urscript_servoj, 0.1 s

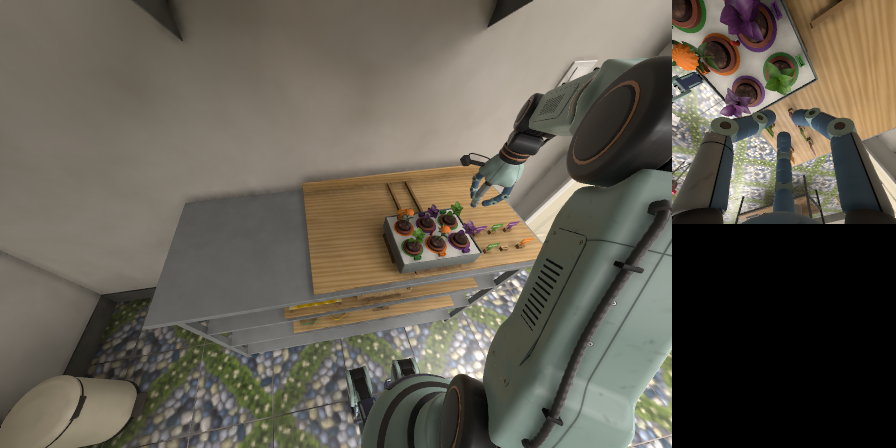R joints 35 24 87 7 62 23, 435 -293 187, 1 2 -100, 49 -87 -1, 23, tips 0 -20 147, 17 10 147, -17 10 147. Torso joints 247. Base. Camera 48 198 668, 60 -10 -79, -16 -99 0
servoj([0.6032, 0.4201, 1.5118, 0.1265, 1.0803, 0.4008])
rq_move(213)
set_thumb([0.000, -0.020, 0.147])
set_index([0.017, 0.010, 0.147])
set_middle([-0.017, 0.010, 0.147])
set_torso([0.247])
set_base([0.000, 0.000, 0.0000])

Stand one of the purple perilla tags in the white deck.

servoj([0.6713, 0.4917, 1.4916, 0.1340, 1.0329, 0.3247])
set_middle([-0.017, 0.009, 0.146])
